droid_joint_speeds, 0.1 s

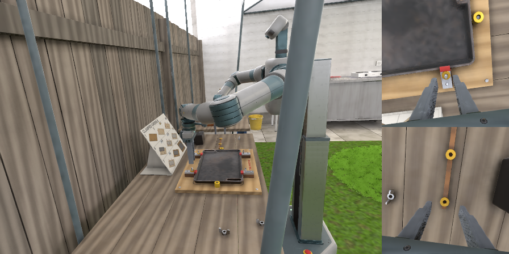R joints 81 63 -110 129 -112 71 -19, 428 -322 840, 0 0 -100, 100 -1 0, 60. L joints 76 55 -90 114 78 -83 60, 534 300 890, 0 0 -100, -1 100 0, 34. Torso joints 751. Base. Camera 299 1376 1372, 20 -94 -27, -98 -18 -8

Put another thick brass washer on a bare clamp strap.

[-0.14, -0.05, -0.03, -0.08, -0.14, -0.10, 0.03, 0.67, 0.00, 0.00, 0.00, 0.00, 0.00, 0.00, 0.00, 0.73, 0.000, 0.000, 0.000, 0.00]
